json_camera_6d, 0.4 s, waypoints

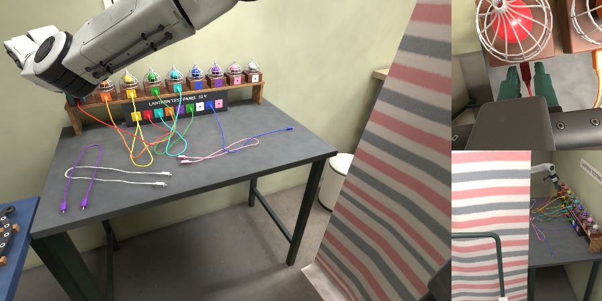R -536 -186 855, -16 54 82, 92 -21 32, 22. Base. Camera 1309, 1 -83 -56
{"arm": {"position": [-0.536, -0.186, 0.855], "rotation": [-0.348, -0.813, 0.467, 0.923, -0.211, 0.322], "gripper": 0.022}, "base": [0.000, 0.000, 0.000]}

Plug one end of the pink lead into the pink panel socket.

{"arm": {"position": [-0.493, -0.190, 0.803], "rotation": [-0.397, -0.798, 0.454, 0.899, -0.238, 0.368], "gripper": 0.022}, "base": [0.000, 0.000, 0.000]}
